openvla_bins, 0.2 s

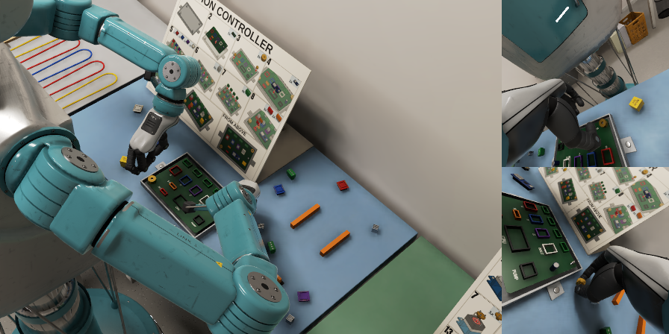R -17 107 1325, -1 62 79, 36 -73 58, 1, tips 15 35 124, 16 58 125, 6 44 64. L -218 -7 1332, -3 64 77, 55 -63 55, 25, tips 17 -19 107, 16 -75 108, 6 -44 74. Base. Camera 1917, 1 -63 -78

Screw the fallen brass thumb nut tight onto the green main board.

129 121 120 128 133 131 0 128 128 128 128 128 128 128 128 128 128 128 128 128 128 128 66 128 128 128 128 128 128 128 128 128 128 128 128
